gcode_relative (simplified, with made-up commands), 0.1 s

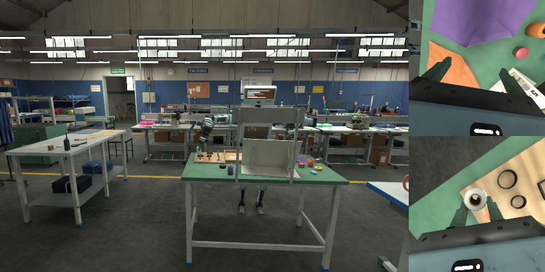R 555 -576 125, -8 -32 -94, -96 28 -1, 42. L 459 234 178, 0 0 -100, 97 25 0, 110. Base. Camera 2348 -394 627, -97 -8 -21, -8 100 1

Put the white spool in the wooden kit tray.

T1 G91 G1 X0.1 Y0.1 Z0.0 A-0.4 B0.3 C0.0 S38.1
